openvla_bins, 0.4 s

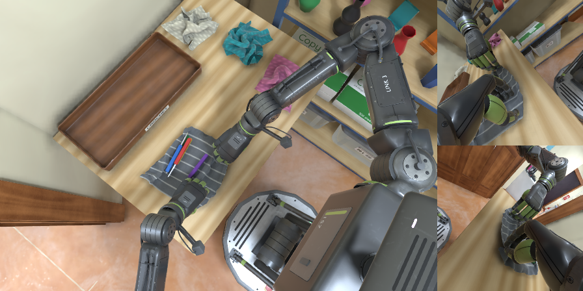R 28 32 918, -18 22 96, -65 70 -28, 0, tips 15 43 123, 21 55 125, 4 52 125, -13 49 122, -28 50 110. L -64 164 895, 1 22 98, -60 78 -17, 32, tips 15 -23 124, 21 -70 126, 4 -70 125, -13 -71 122, -28 -72 109. Base. Camera 933, 1 -25 -97

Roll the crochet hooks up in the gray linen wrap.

129 129 130 128 128 128 0 128 128 128 128 128 128 128 128 128 128 128 128 128 128 128 129 131 136 128 129 128 85 128 128 128 128 128 128 128 128 128 128 128 128 128 128 128 128 128 128
